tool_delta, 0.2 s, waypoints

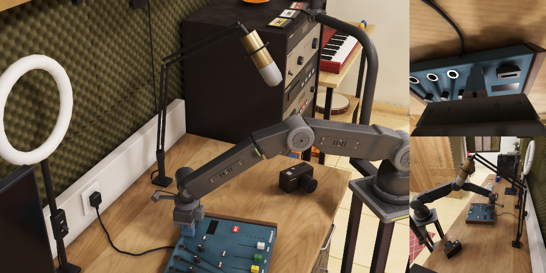R -65 1004 1184, 0 100 0, 26 0 97, 0. Camera 1817, -1 50 87, 100 2 0

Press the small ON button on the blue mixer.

R499500508500500500501
